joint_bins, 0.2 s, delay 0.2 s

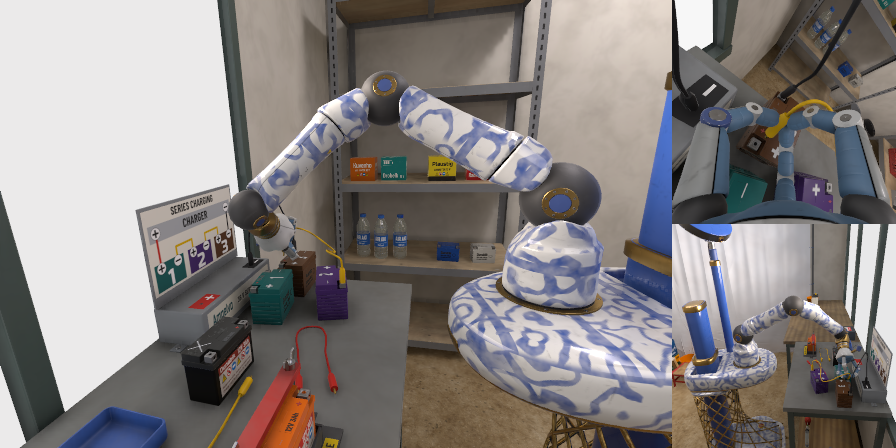R joints 26 54 32 87 95 -85 39, 565 -257 127, -9 -84 -54, -99 3 11, 7, tips 0 -14 132, 8 8 131, -6 7 131. Torso joints 518. Base. Camera 392 566 393, 5 -97 -26, -100 -4 -4

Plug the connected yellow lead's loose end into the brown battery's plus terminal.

126 130 128 126 128 127 128 0 128 128 128 128 128 128 128 128 128 128 128 128 128
